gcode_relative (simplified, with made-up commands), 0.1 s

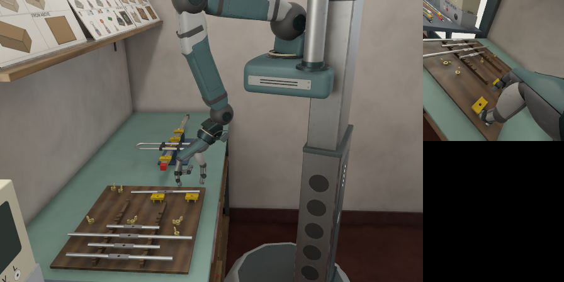R 266 308 74, -12 19 -97, 81 59 1, 35, tips 15 12 124, 15 81 126, 7 43 74. Base. Camera -258 1147 623, 43 -82 -39, -89 -46 -3

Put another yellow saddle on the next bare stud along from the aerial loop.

G91 G1 X-1.2 Y1.0 Z-5.0 A0.0 B0.0 C0.0 S35.6
